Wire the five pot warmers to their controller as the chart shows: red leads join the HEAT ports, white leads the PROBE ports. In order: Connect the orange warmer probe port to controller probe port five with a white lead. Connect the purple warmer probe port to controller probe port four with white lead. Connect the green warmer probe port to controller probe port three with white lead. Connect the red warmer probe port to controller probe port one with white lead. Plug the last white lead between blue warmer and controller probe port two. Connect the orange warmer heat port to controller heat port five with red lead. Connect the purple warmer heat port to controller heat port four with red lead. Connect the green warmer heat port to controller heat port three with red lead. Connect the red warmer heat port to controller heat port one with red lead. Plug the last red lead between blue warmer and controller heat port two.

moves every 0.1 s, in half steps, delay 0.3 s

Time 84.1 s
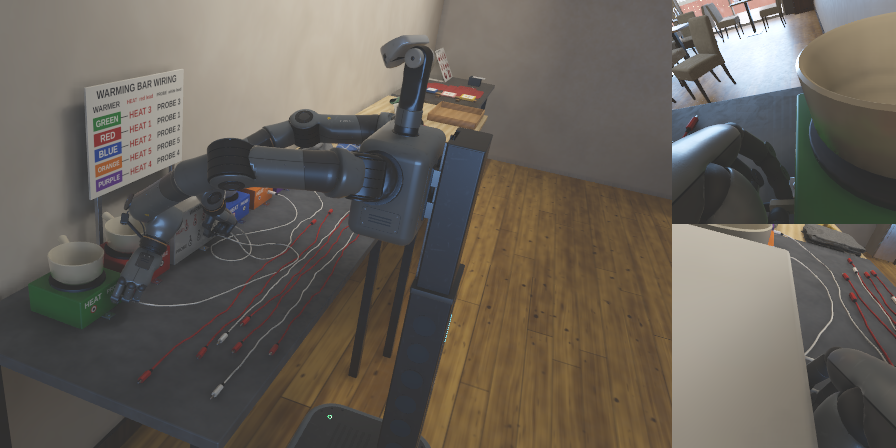C524 R432697637469595511566513574000t513537607i525555610m506546563r486543556e490611659 L396698539466594503495495600000t514463607i525445609m506454563r486457557e459596520

Lt500501500
Rt500499500i500502500 Lt500501500i500498500
R500502498t500498499i500502499 Lt500502499i500498500
Rt500496499i500504499 L500500498t500503499i500496500
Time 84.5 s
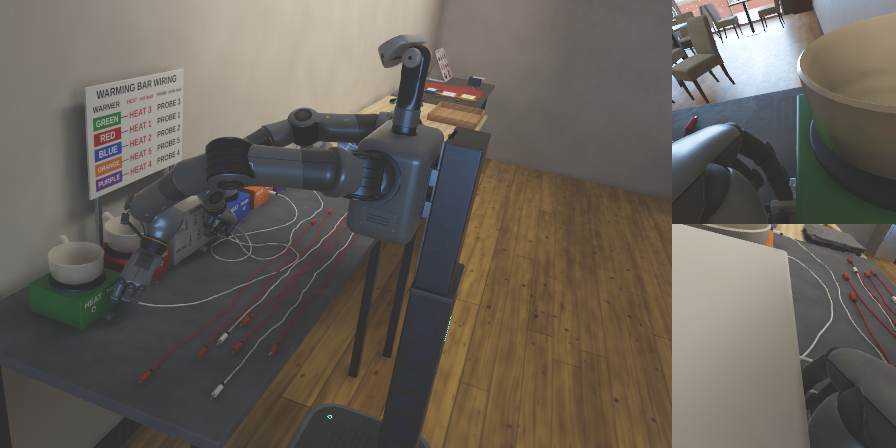C524 R432697637469595511566513574000t513535607i525556610m506546563r486543556e490610660 L396698539466594503495496600000t514465607i525444609m506454563r486457557e459595519

R500500500i500504500 L500500498
Rt500499500i500504500m500500501r500500501 Li500498500
Rt502501501i500501500m500499505r500499505 L500500502
R504500501t503501501m500500506 L504500503
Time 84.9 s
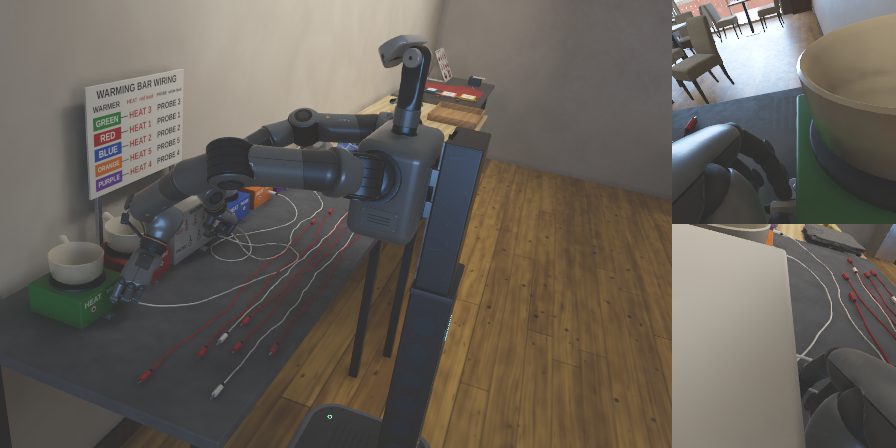C524 R433697637469595511566513574004t513532606i525560609m506546563r486543556e490610660 L396698539466594503495495600004t514468607i525440609m506454563r486457557e460595519

R517500495501498504500m500500506r500499505 L515500495502502502500m500500501
R531500490502496509500t502497501i500502500m500499505r500499505 L529500488501502504500t502502501i500497500m500501505r500501504e509482484
R544500485504496511500t501496500i500503500m500499504r500499505 L542498484503502507500t503503501i501496500m500502507r500503506
R551500482505496513500t501497500m500499504 L548500483502502509500m500502507r500502507
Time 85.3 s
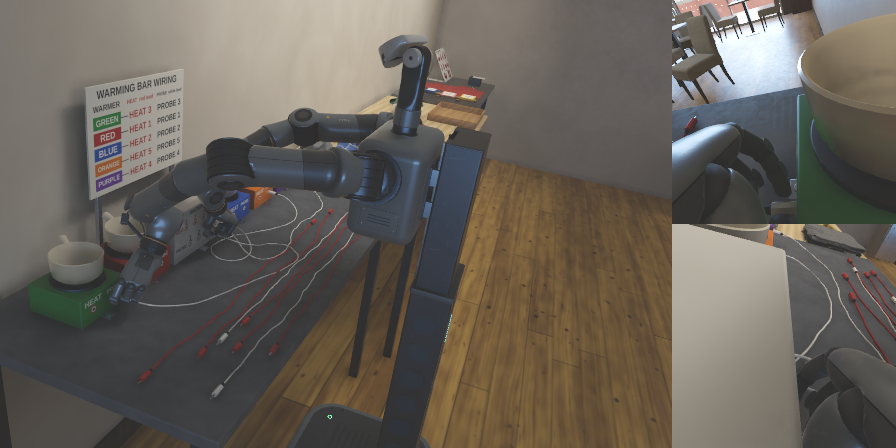C524 R433697637469594511566513574004t515532607i525561609m506545568r487542561e490609661 L397698539466594503495495600005t514469606i525440609m506454563r486457557e460595518

R542500484504498511500t501498500 L542500486502502509500m500500506r500501505
R531500488503498507500r500500501 L530502492t501500500m500500504r500500504
R515500495 L515502497502502502500m500500503
Lm500500502
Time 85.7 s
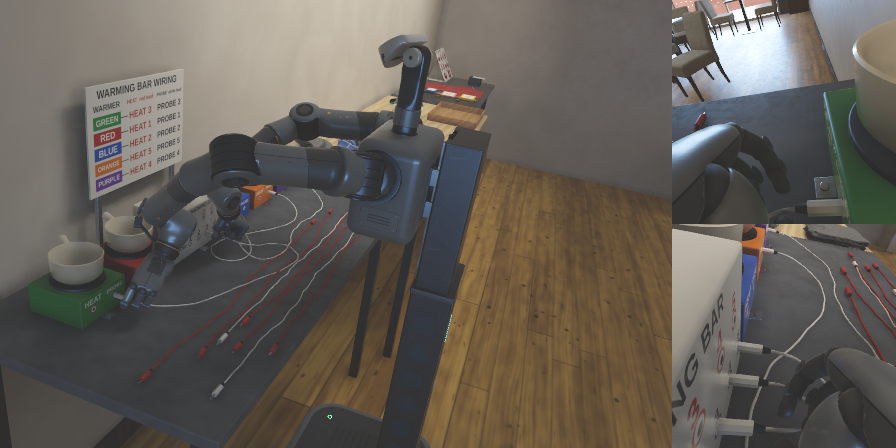C524 R443697633459590512561517577008t517529607i525564609m506544574r487541566e491606665 L406698535460591506498493600009t517471607i526436609m506457572r487460564e463591512

hold
L502500500
R502498498 L502498500
R506484499 L504486499
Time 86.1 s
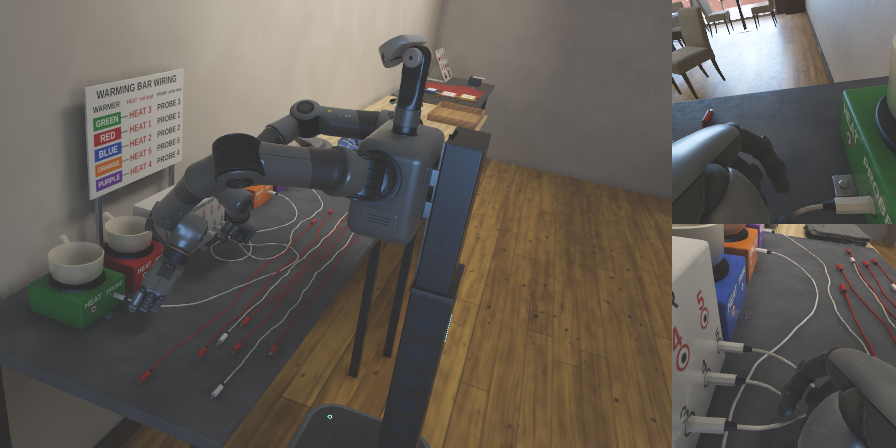C524 R445697632458590513561517577009t517529608i525564609m506544575r487541567e491605665 L408698535459591507499492600009t517471607i526436609m506457575r487460566e464590511

R512466500 L509474498
R524456511500504500500 L515462495
R536452526502510500500 L524454495498498500500
R550454545502520500500 L527456497498488500500
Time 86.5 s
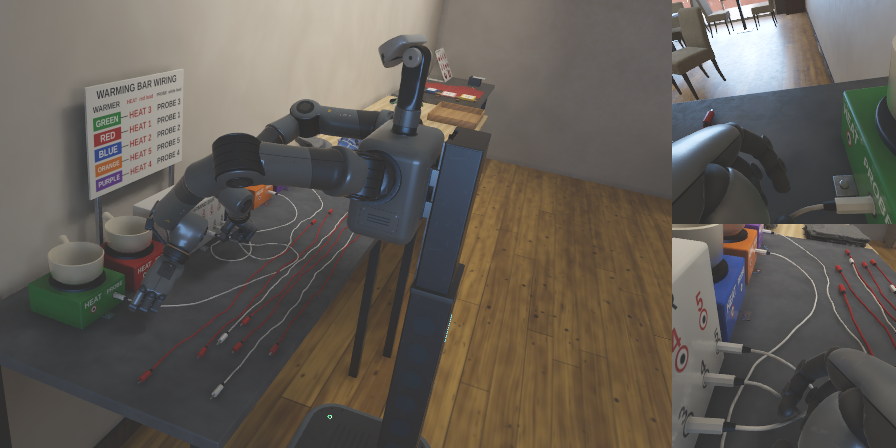C524 R446695632458590513561517577009t517529608i525564609m506544575r487541567e491602666 L409696535459591507499492600009t517471607i526436609m506456575r487460566e466589509

R559460561502530498500 L531462498500476502500
R561468570503534496500 L531470500500472502500
R562476574502534498500 L533474501498470502500
R566482577502534498500 L535478501498468502500
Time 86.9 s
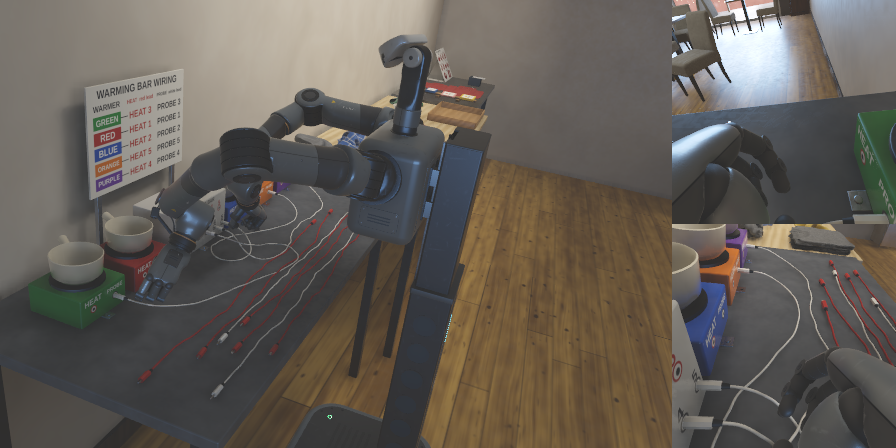C524 R455685640459590518569517571009t517529608i525564609m506544575r487541567e495595677 L414687534458591504493493599009t517471607i526436609m506456575r487460566e469585505

R568486577503536496500 L537482499499468504500
R567490579505536497500 L539486498499468504500
R567496579505534497500 L541490498500468502500
R566502577503534496500 L541496500500470502500e496498507
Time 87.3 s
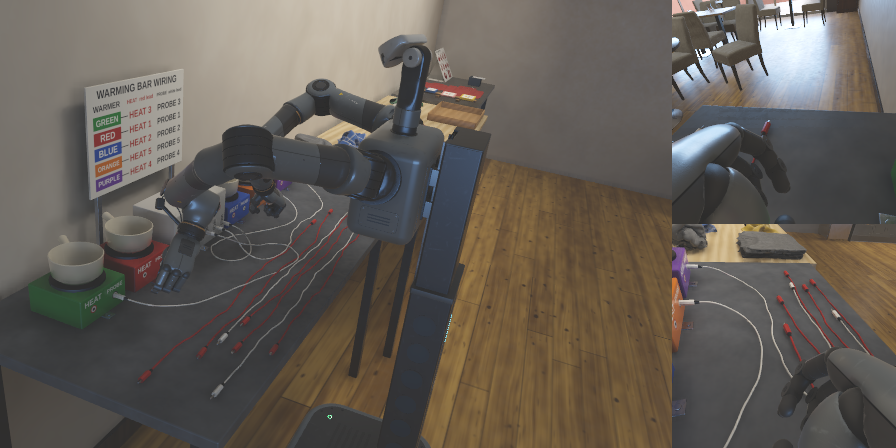C524 R470679656466589529585515551009t517529608i525564609m506544575r487541567e504591692 L421681533457590493470493595009t517471607i526436609m506456575r487460566e470584505

R566508577502536498500 L541500500498470502500
R566510577504536499500e560492547 L541504500498468502500
R568510577505534497500 L541510500500468502500
R566510577502534498500 L539514498500468502500
